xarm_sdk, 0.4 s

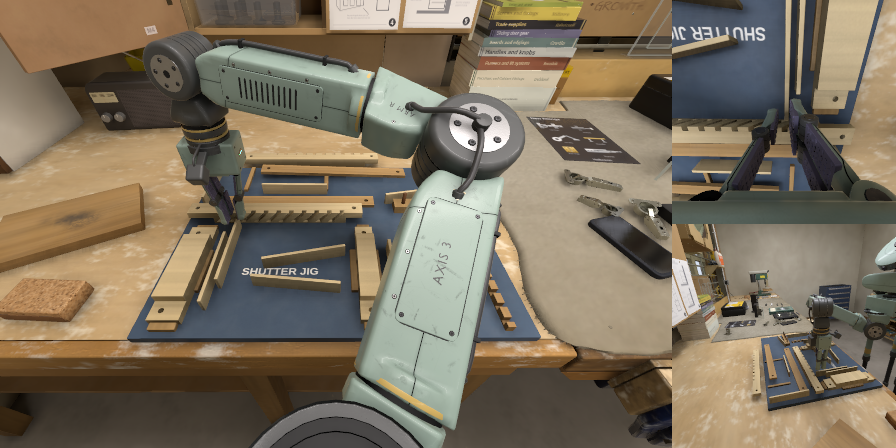R 644 195 77, -1 -1 -100, -1 100 -1, 14. Base. Head 0 44. Camera 238 1 432, 72 0 -69, 0 -100 0
arm.set_servo_cartesian([644.1, 195.2, 77.3, -179.7, -0.4, -179.5])
arm.set_gripper_position(99)
base.move(0.0, 0.0, 0.0)
head.move(0.1, 44.0)

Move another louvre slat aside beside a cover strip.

arm.set_servo_cartesian([646.2, 199.4, 72.7, -180.0, -0.1, -179.5])
head.move(0.1, 43.9)
